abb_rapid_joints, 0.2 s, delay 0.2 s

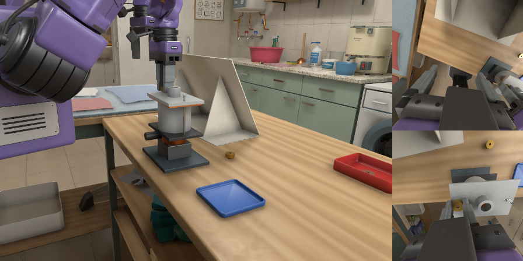R joints 148 18 48 109 -17 -77 87, 422 -60 190, 0 0 -100, -13 -99 0, 26. L joints 155 19 34 95 -4 -89 62, 490 146 259, 0 0 -100, 0 -100 0, 94. Torso joints 672. Base. Camera -65 -711 328, 65 70 -31, 74 -68 2
T_ROB_R: MoveAbsJ [147.9,18.1,47.8,108.8,-16.8,-77.3,86.8], vmax, fine, tool0;
T_ROB_R: g_MoveTo 25.5;
T_ROB_L: MoveAbsJ [154.6,18.8,34.3,94.7,-3.7,-89.3,61.6], vmax, fine, tool0;
T_ROB_L: g_MoveTo 94.0;
Set_torso [672.1];
Set_base [0.0,0.0,0.0];

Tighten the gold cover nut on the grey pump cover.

T_ROB_R: MoveAbsJ [148.0,18.1,47.7,108.8,-16.8,-77.3,86.9], vmax, fine, tool0;
T_ROB_R: g_MoveTo 38.5;
T_ROB_L: MoveAbsJ [154.5,18.7,34.3,94.6,-3.7,-89.2,61.6], vmax, fine, tool0;
